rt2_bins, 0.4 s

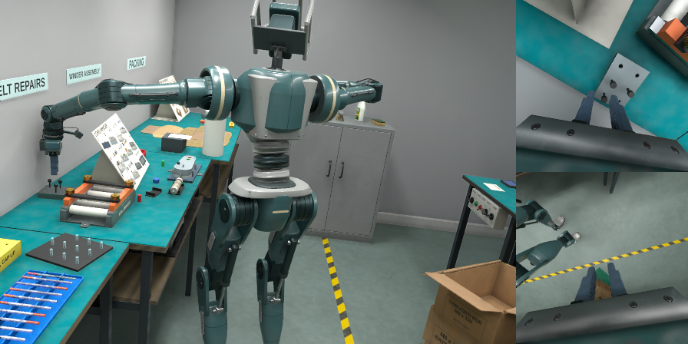R 339 -299 245, 0 0 -100, 87 -50 0, 22. L 312 703 83, 0 -1 -100, -99 11 0, 28. Base. Camera -1367 730 644, 85 -43 -30, -42 -90 12

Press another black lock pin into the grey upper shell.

0 128 128 128 128 128 128 204 127 129 120 128 128 128 191 128 128 128
